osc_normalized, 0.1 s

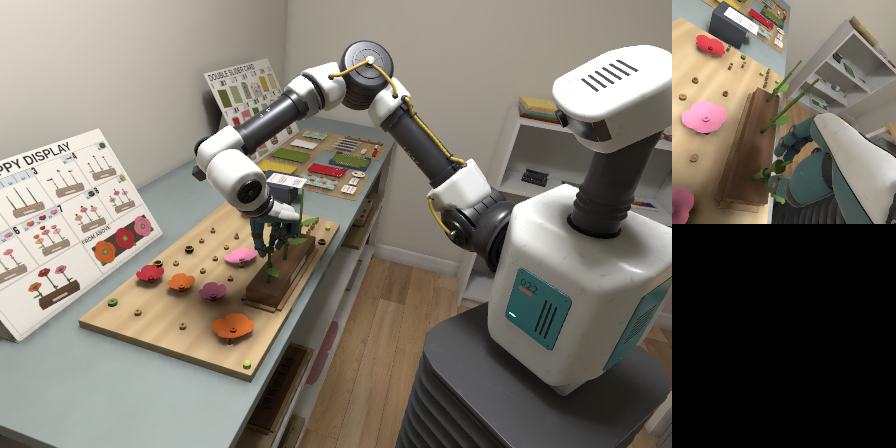R 345 -427 155, -3 -4 -100, -89 -45 5, 23, tips 15 27 125, 24 66 125, 6 66 125, -10 41 65, -22 40 58. Base. Camera 653 218 618, -51 -71 -49, -84 53 11

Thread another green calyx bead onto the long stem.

[0.001, -0.002, 0.032, 0.000, 0.000, 0.000, 0.52, 0.000, 0.000, 0.000, 0.000, 0.000, 0.000, 0.000, 0.000, 0.000, 0.000, 0.000, 0.000, 0.006, -0.003, 0.006, 0.000, 0.000, 0.000]
